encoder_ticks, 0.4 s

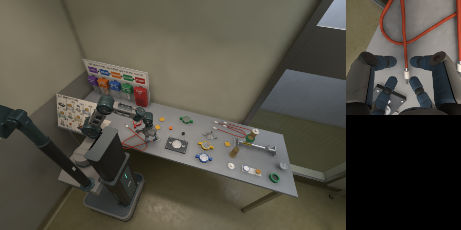R joints 85 76 27 97 -1 54 -58, -320 -307 77, -3 -2 -100, -20 -98 3, 44, tips 0 -31 158, 31 0 157, 0 31 157, -31 0 157. Torso joints 593. Base. Camera -623 354 1183, 13 -65 -75, -96 -27 6
3020,2907,2361,3151,2035,2659,1383,44,0,-31,158,31,0,157,0,31,157,-31,0,157,593,0,0,2048

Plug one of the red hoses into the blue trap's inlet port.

3016,2905,2371,3154,2038,2637,1379,44,0,-32,157,32,0,157,0,32,157,-32,0,157,593,0,0,2048
